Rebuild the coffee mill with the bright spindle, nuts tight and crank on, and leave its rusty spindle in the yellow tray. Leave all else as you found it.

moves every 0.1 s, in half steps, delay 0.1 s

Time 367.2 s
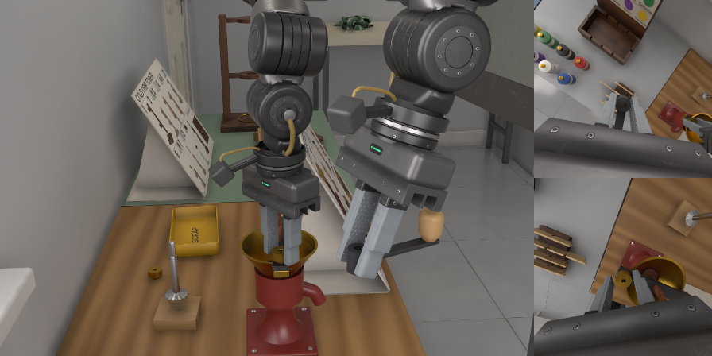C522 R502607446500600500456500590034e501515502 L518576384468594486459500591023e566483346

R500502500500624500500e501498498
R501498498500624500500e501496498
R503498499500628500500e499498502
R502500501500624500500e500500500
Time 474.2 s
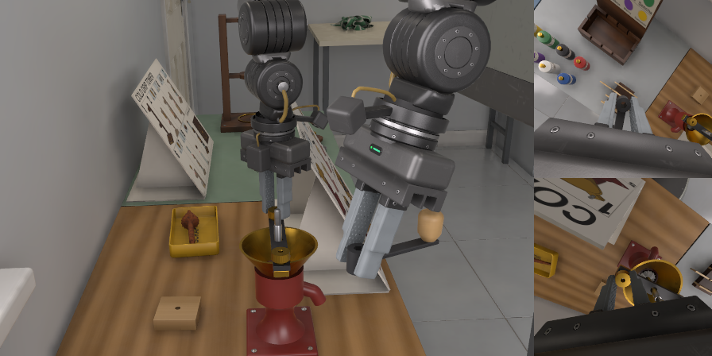C522 R501607480500600500560500420024e492514534 L518576384468594486459500591023e565483346

hold
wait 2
R500500500500500500510
hold
R500498500
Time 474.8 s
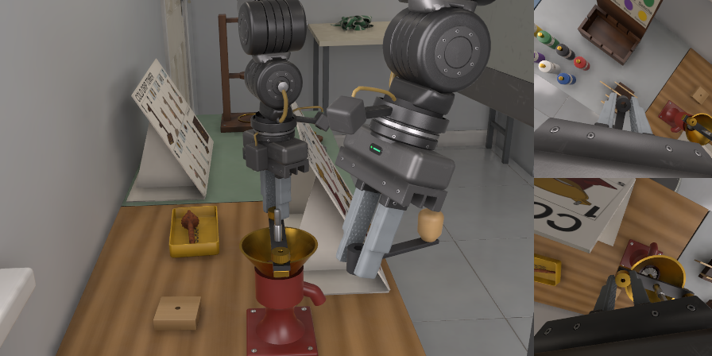C522 R501607480500600500558500419027e492514535 L518576384468594486459500591023e565483346

hold
hold
hold
R500500500500474500500e502490494
R500500500500426500500
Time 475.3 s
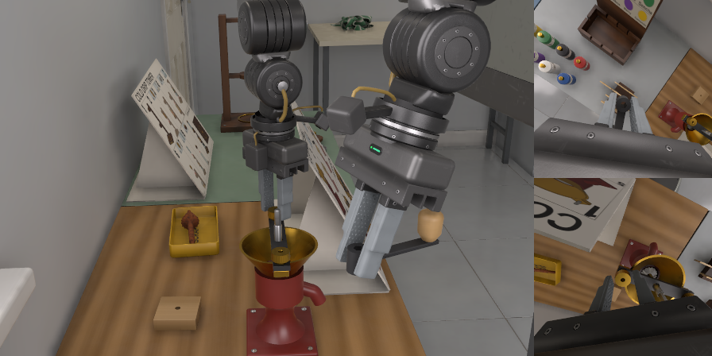C522 R501607480500600500560500420034e492513534 L518576384468594486459500591023e565483346

R500500500500388500500
R502500501500376500500e504480491
R500498500500374500500
R500498500500372500500
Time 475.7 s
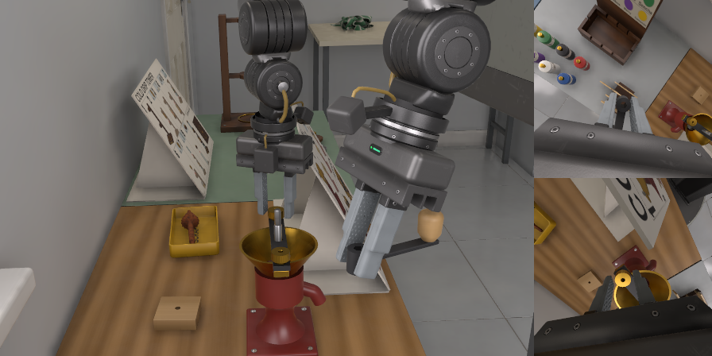C522 R501607480500600500599500483034e493509533 L518576384468594486459500591023e565483346

R500500500500374500500e503476495
R502500501500374500500
R500500500500376500500
R502500501500376500500e505480489
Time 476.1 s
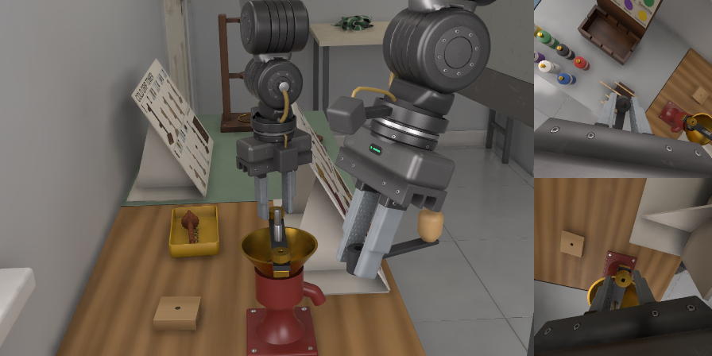C522 R501607479500600500574500567034e493505531 L518576384468594486459500591023e565483346

R499500502500376500500
R500498500500374500500
R500498500500374500500e506478492
R500498500500372500500
